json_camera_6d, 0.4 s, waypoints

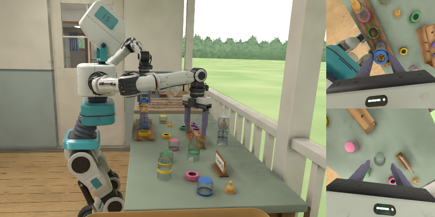R 146 106 1182, -2 98 22, 72 16 -67, 80. L -115 -51 1566, -2 98 21, 97 7 -23, 56. Base. Camera 493, 2 -98 -21
{"right": {"position": [0.146, 0.106, 1.182], "rotation": [0.693, -0.143, 0.707, 0.721, 0.164, -0.673], "gripper": 0.080}, "left": {"position": [-0.115, -0.051, 1.566], "rotation": [0.241, -0.201, 0.950, 0.970, 0.068, -0.231], "gripper": 0.056}, "base": [0.000, 0.000, 0.000]}

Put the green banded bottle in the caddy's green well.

{"right": {"position": [0.147, 0.111, 1.184], "rotation": [0.692, -0.145, 0.707, 0.722, 0.161, -0.673], "gripper": 0.080}, "left": {"position": [-0.115, -0.051, 1.565], "rotation": [0.241, -0.200, 0.950, 0.970, 0.068, -0.231], "gripper": 0.047}, "base": [0.000, 0.000, 0.000]}
